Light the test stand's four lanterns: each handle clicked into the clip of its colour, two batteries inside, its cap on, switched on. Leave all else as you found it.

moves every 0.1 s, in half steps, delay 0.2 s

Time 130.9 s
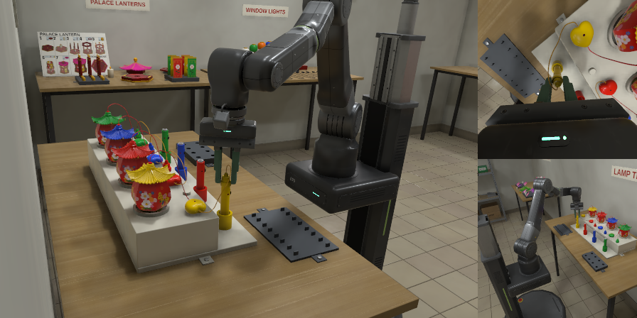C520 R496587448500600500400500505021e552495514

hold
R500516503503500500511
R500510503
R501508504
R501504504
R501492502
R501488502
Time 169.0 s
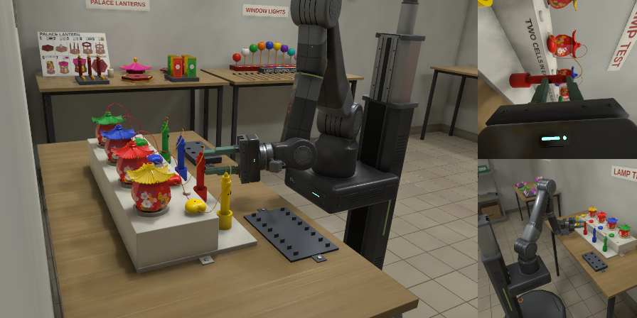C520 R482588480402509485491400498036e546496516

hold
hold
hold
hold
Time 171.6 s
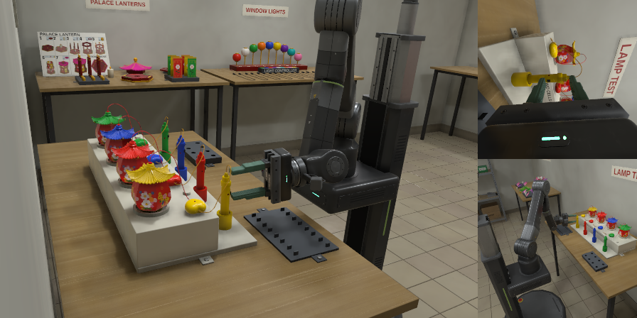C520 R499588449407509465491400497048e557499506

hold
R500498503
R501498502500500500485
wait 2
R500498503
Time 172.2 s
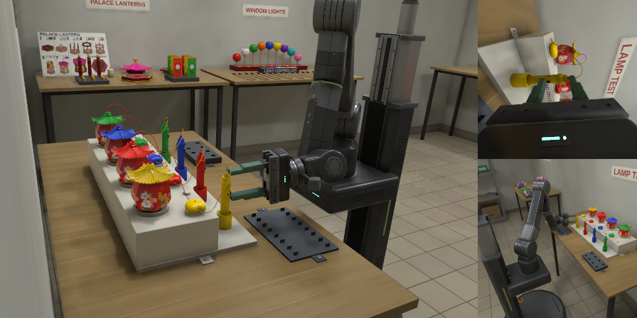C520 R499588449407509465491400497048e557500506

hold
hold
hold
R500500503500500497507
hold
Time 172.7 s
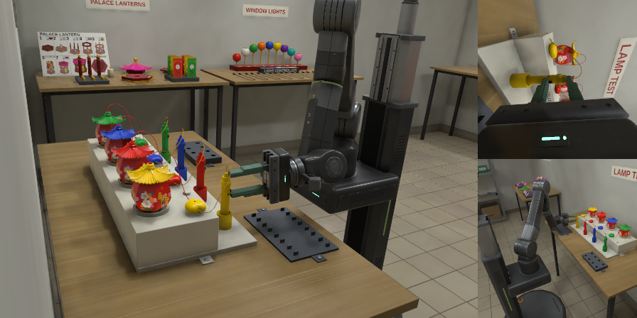C520 R498588449407509465492400497036e557500506

hold
R500500503500500500500
hold
hold
hold
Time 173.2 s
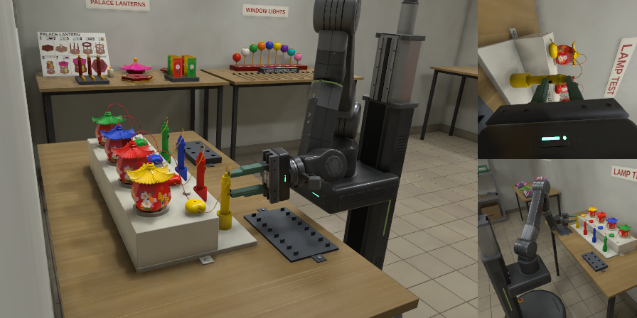C520 R498588449407509465491400497036e557499506

hold
hold
hold
R500500503500500500512
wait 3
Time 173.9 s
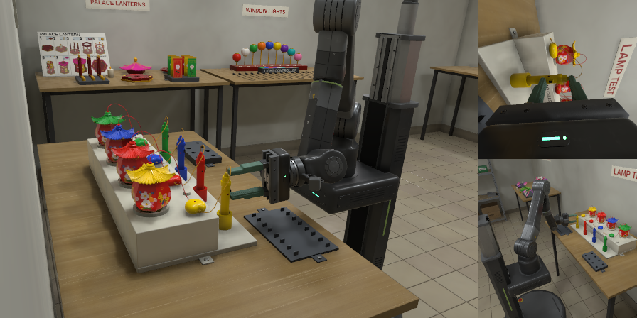C520 R498588449407509465491400497048e557499506

R505498504
R510498507
R524492512500500500540
R540482520500500500540
R552468525500500500540
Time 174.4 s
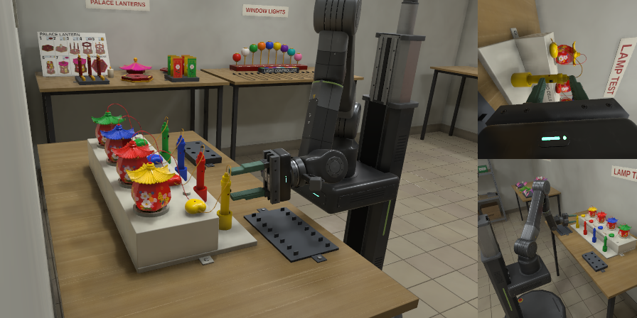C520 R500588450407509465491400497048e558499506

R556454527500500500540
R548452523500500500521
R535464516
R519480511
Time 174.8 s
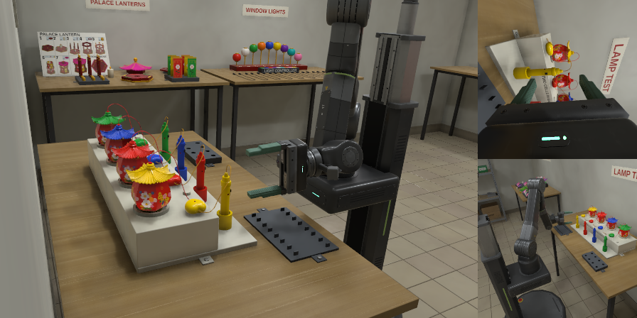C520 R511581454407510464491400496091e568491513

R506490505
hold
hold
hold
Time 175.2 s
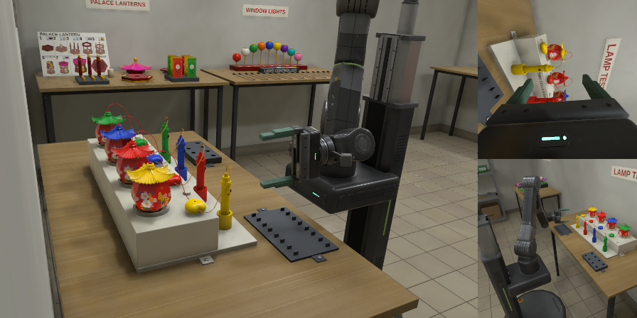C520 R515577456407510464491400496100e570489515

hold
hold
hold
hold
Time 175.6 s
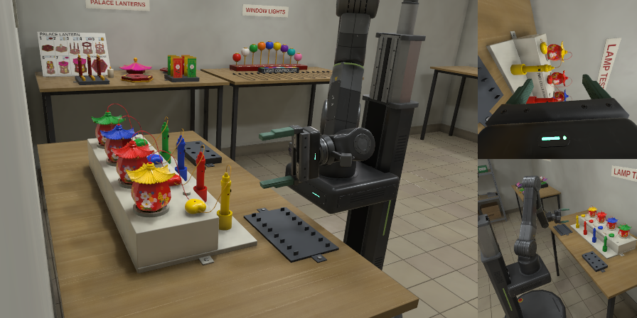C520 R515577456407510464491400496100e570489515

hold
hold
hold
hold
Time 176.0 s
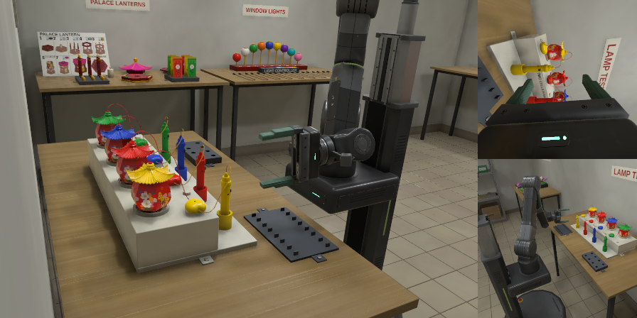C520 R515577456407510465491400496100e570489515

done
